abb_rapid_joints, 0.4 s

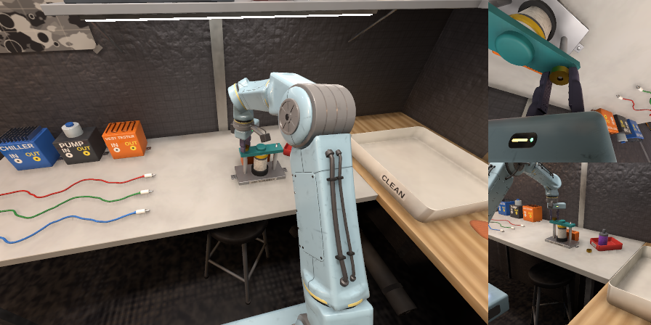R joints 5 32 15 80 -31 80 -61, 620 38 986, 1 0 -100, -75 67 0, 27. Torso joints 428. Base. Head -12 40. Camera 23 166 1426, 75 -16 -64, -21 -98 0
MoveAbsJ [5.5,32.4,14.9,80.4,-31.2,80.4,-60.8], vmax, fine, tool0;
g_MoveTo 26.7;
Set_torso [428.1];
Set_base [0.0,0.0,0.0];
Set_head [-12.3,39.6];

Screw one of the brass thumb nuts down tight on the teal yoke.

MoveAbsJ [-2.1,33.5,3.3,77.3,-24.8,81.8,-15.7], vmax, fine, tool0;
g_MoveTo 0.0;
Set_head [-12.4,39.6];
